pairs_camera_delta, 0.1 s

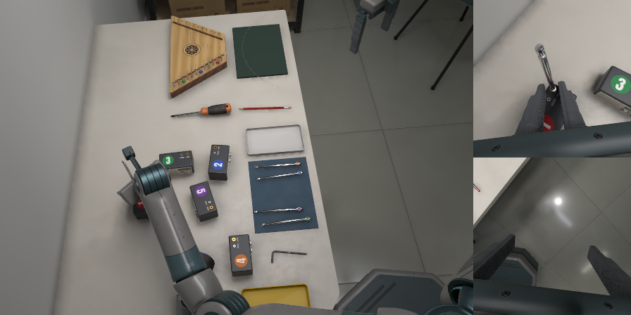R 399 -361 1252, 4 51 86, 77 -57 29, 128. L -289 76 1195, -37 8 92, 69 -64 34, 23. Camera 1126, -4 -51 -86

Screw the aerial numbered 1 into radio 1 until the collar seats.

R: position x=+0 y=+0 z=+0 rotation rx=+0.0 ry=-0.1 rz=+0.0 | L: position x=+1 y=-5 z=-1 rotation rx=-1.1 ry=-14.2 rz=-23.6
